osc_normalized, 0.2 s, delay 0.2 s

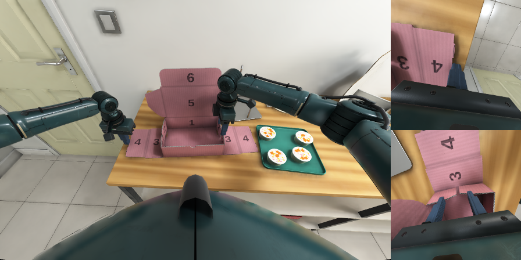R 523 -110 81, 1 -2 -100, -100 -7 0, 53. L 494 296 21, 0 0 -100, 8 100 0, 0. Base. Head 0 49. Camera 105 1 535, 66 0 -75, 0 -100 0

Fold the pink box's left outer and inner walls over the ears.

[0.000, 0.000, 0.000, 0.000, 0.000, 0.000, 0.00, 0.003, -0.087, 0.109, -0.188, 0.000, 0.079, 1.00, 0.000, 0.000, 0.000, 0.000, 0.000]
